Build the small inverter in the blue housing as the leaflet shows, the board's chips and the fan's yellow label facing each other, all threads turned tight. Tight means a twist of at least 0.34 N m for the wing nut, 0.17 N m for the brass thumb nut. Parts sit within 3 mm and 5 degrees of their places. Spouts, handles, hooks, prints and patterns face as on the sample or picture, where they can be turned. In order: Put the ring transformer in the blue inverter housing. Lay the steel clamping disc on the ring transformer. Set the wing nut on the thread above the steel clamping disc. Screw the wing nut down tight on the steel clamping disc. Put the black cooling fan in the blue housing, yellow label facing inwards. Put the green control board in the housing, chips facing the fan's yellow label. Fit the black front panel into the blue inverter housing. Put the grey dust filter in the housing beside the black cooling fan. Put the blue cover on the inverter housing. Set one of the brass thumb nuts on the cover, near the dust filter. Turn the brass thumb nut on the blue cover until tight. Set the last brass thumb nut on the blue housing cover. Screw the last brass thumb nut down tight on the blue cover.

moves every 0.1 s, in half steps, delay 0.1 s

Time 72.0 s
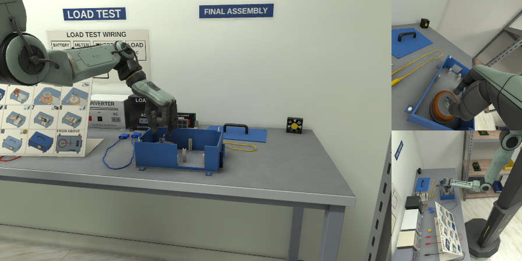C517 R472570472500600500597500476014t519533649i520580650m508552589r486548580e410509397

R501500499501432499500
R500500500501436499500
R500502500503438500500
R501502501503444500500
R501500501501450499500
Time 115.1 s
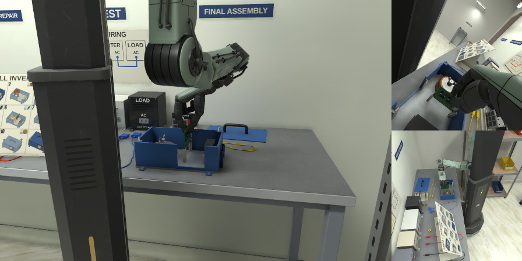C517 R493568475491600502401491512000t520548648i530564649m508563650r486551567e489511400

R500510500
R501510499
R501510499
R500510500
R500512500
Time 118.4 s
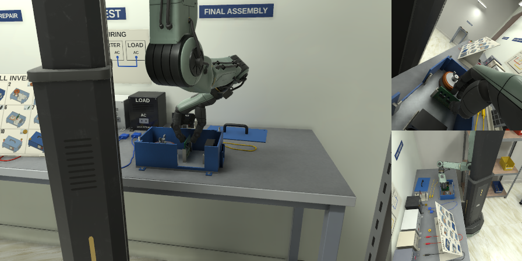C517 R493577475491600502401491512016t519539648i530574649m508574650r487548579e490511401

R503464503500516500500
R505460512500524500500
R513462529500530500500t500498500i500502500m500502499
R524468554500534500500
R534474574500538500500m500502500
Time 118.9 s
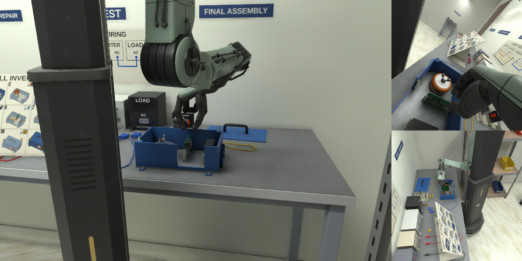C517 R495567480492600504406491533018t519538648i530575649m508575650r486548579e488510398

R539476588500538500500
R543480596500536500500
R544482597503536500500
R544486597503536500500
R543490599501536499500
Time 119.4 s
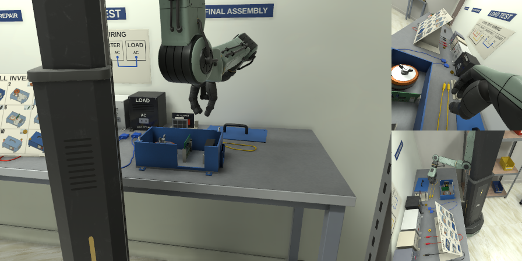C517 R507561506493600506424491564020t519537648i530576649m508576650r486548579e495511410

R543494599501536499500
R543498599501536499500
R542500594503538497500
R538500584503538497500
R528500564501536499500
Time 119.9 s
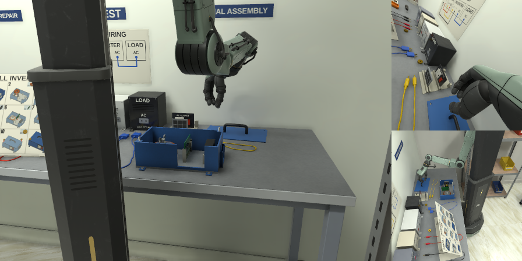C517 R519560533496600508451491587020t519537648i530576649m508576650r486548579e502508426

R518500541501534499500
R509502522503528497500
R502502509503522497500
R500502500501514499500
R499500499
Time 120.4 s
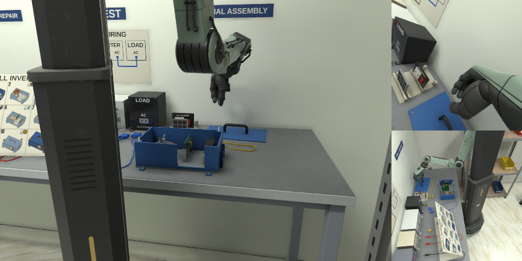C517 R523560542499600509476491597020t519537648i530576649m508576650r486548579e502507429

hold
R500502500500500500500
hold
hold
hold
R500498500
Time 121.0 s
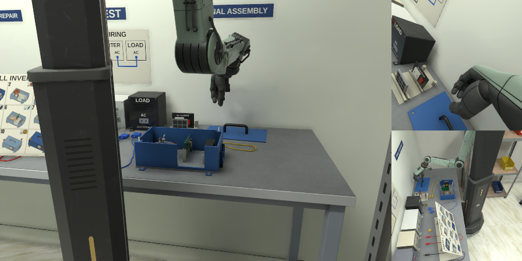C517 R523560541499600509477491597020t519537648i530576649m508576650r486548579e502507429

Re500508500
R500498500e500516500
Re500522500
Re501528501
Re501532504
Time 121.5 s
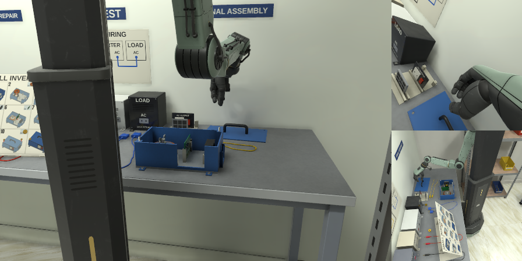C517 R523560541499600509477491597020t519537648i530576649m508576650r486548579e502510429

Re501536504
Re503536506
Re503536506
Re504536507
R500500500e504534507
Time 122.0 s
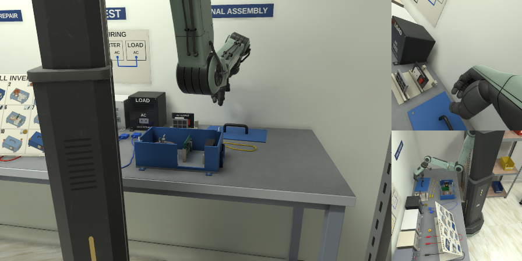C517 R523560541499600510477491597020t519537648i530576649m508576650r486548579e502520430

Re504530507
Re503524506
Re503518506
R500502500
hold
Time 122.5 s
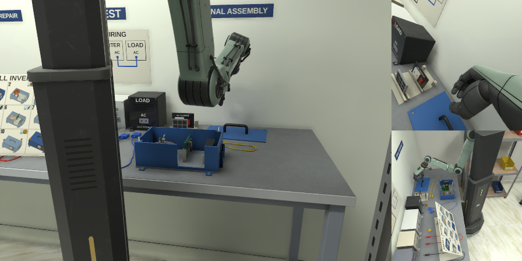C517 R523560541499600509477491597020t519537648i530576649m508576650r486548579e503528431

hold
B497500500
B489500500
B477500500
B466500500
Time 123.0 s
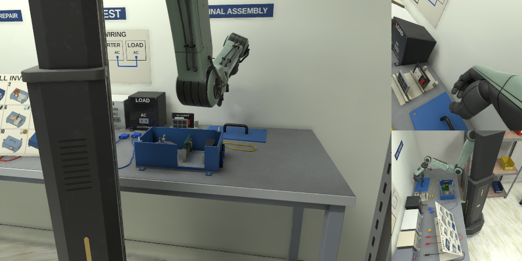C517 R520560541499600509477491597020t519537648i530576649m508576650r486548579e501528431

B457500500
B451500500
B447500500
B446500500
B447500499
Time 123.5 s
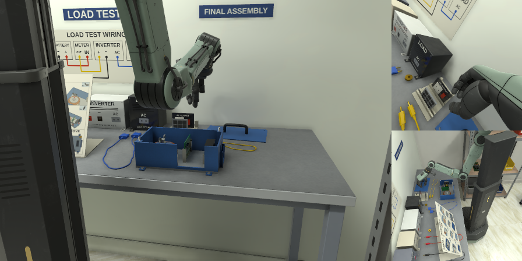C517 R494560534499600509477491597020t519537648i530576649m508576650r486548579e478528425

B452500499
B459500500
B468500500
B479500500
B490500500
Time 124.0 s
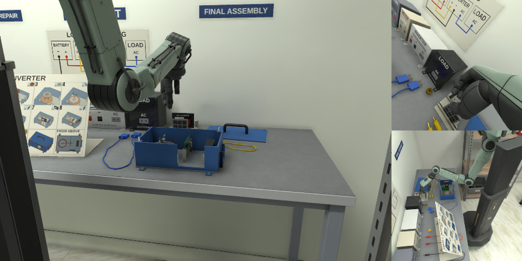C517 R472560528500600509477491597020t519537648i530576649m508576650r486548579e454528418

hold
hold
hold
hold
hold
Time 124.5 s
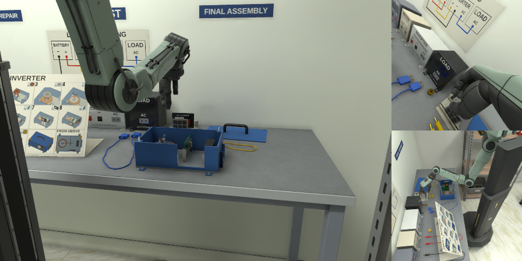C517 R471560528499600509477491597020t519537648i530576649m508576650r486548579e451528418

R500500500499502501500
R503500503498504504500
R511500512498510507500
R520500522498516513500
R531500540498520518500
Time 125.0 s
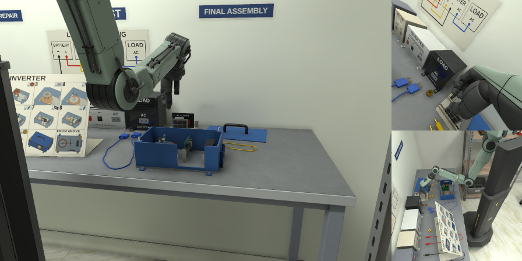C517 R472560529495600508483491598020t519537648i530576649m508576650r486548579e452528419

R543502553497524521500
R549506561497526521500
R548510559499528523500
R537516544500524518500
R525520528502520514500
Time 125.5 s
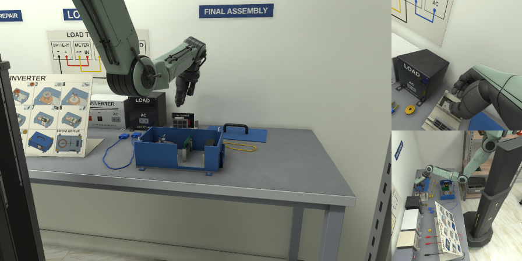C517 R483562544476597509508493599020t519537648i530576649m508576650r486548579e460522432

R513520515501514510500
R505516506501508504500
R501510501
hold
hold
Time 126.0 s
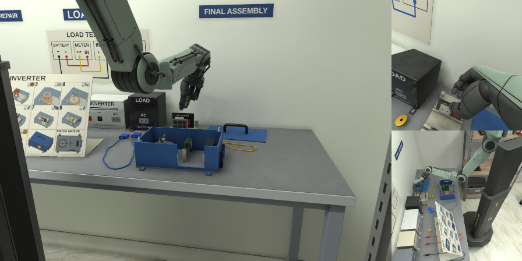C517 R486566548471595512517493598020t519537648i530576649m508576650r486548579e462520434

hold
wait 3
R501504499
R501510499
R503522500501502501500
R503532500
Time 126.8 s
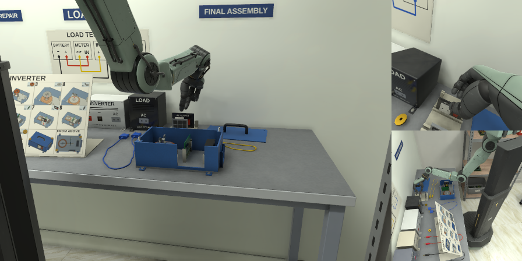C517 R486568547471595512518493598020t519537648i530576649m508576650r486548579e462520434

R501532499
R500528500
R500518500
R500506500
hold
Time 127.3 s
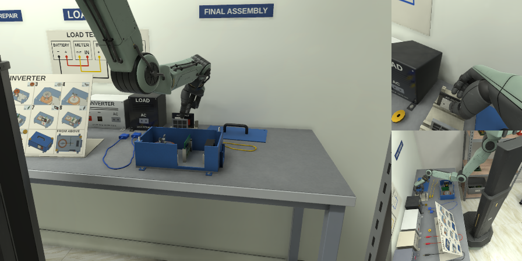C517 R486575548471595513518493598020t519537648i530576649m508576650r486548579e462520434

hold
Rt500503500i500498500m500496500
Rt500505500i500497500m500495500
Rm500495500
Rt500504500i500497500m500495500
Rt500503500i500497500m500495500
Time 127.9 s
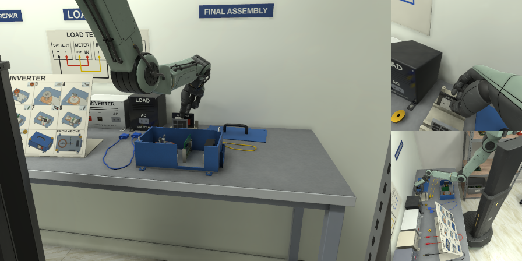C517 R486575547471595513518493598011t519541648i530573649m508571650r486548579e462520434

Rt500503501i500497501m500494500
Rt500504500i500496500m500494499
Rt500505500i500495500m500496500
Rt500501500i500495500m500499500
Ri500495500
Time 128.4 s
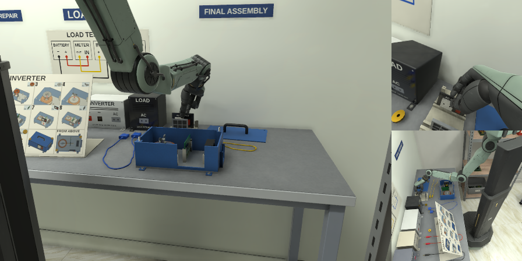C517 R486575547471595513518493598001t520545649i530567650m509564651r486548579e462520434

Rt500505498i500499499m499497498
Rt501513496i499497498m499494497r500500498
Rt502519493i499494497m499491496r500500496
Rt502520493i498492497m499490495
Rr500500496
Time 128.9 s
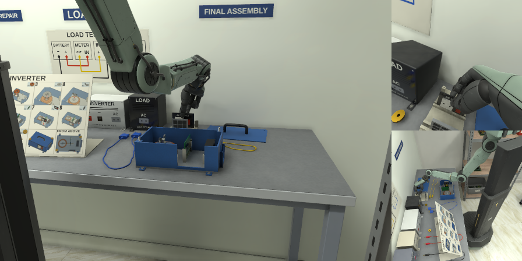C517 R486575547471595512518493598000t520547648i531565649m508564650r486548576e462520434

Rr500500497
R500500500m499489495r500500497
Rr500501497
hold
R500498500r500501497
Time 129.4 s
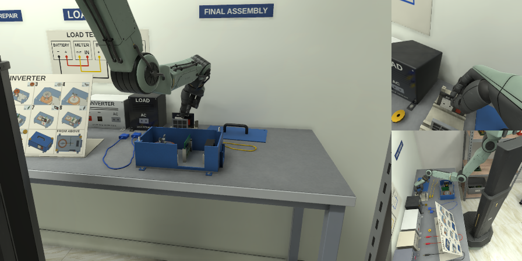C517 R486575548471595513518493598000t519547648i530564649m508564650r486549571e462520434

R500494500
R500482500r500501498
R499464499
R500446494r500502499
R502432485
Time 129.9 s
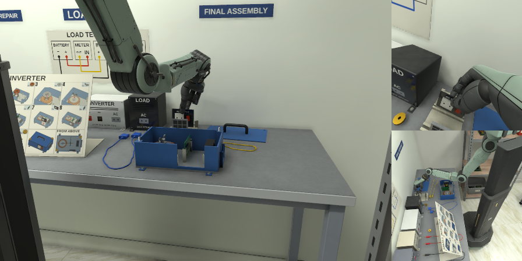C517 R486569547471595513518492598000t519547649i530565649m508563650r486551568e462520433

R505432466
R506444444
R507456421
R509466403
R511474393
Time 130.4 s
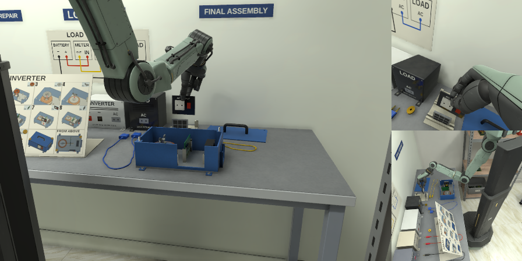C517 R488553533471595513519492598000t519547649i530565649m508563650r486552568e460524425

R511476393
R513478394
R511480393500498500500
R510486391
R510494391499500501500
